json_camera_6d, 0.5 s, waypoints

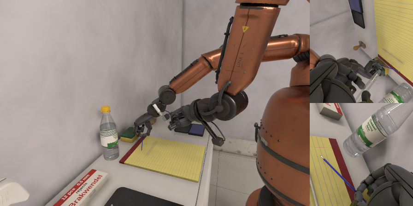R -54 150 754, 1 94 34, -100 3 -6, 0, tips 15 32 90, 16 44 91, 5 37 58, -9 35 51. L 42 76 560, -84 47 27, -19 21 -96, 1, tips 15 -28 91, 15 -47 92, 6 -36 60, -9 -34 54. Camera 425, -3 -95 -32
{"right": {"position": [-0.054, 0.150, 0.754], "rotation": [0.063, 0.335, -0.940, -0.998, 0.030, -0.056], "gripper": 0.000, "thumb": [0.015, 0.032, 0.090], "index": [0.016, 0.044, 0.091], "middle": [0.005, 0.037, 0.058], "ring": [-0.009, 0.035, 0.051]}, "left": {"position": [0.042, 0.076, 0.560], "rotation": [0.507, 0.857, 0.092, -0.188, 0.215, -0.958], "gripper": 0.001, "thumb": [0.015, -0.028, 0.091], "index": [0.015, -0.047, 0.092], "middle": [0.006, -0.036, 0.060], "ring": [-0.009, -0.034, 0.054]}}

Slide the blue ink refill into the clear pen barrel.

{"right": {"position": [-0.071, 0.069, 0.682], "rotation": [0.494, 0.542, -0.680, -0.831, 0.062, -0.554], "gripper": 0.000, "thumb": [0.015, 0.034, 0.090], "index": [0.016, 0.042, 0.090], "middle": [0.005, 0.037, 0.058], "ring": [-0.009, 0.035, 0.051]}, "left": {"position": [0.042, 0.076, 0.560], "rotation": [0.507, 0.857, 0.092, -0.188, 0.215, -0.958], "gripper": 0.000, "thumb": [0.015, -0.029, 0.090], "index": [0.016, -0.045, 0.091], "middle": [0.006, -0.036, 0.061], "ring": [-0.009, -0.034, 0.053]}}
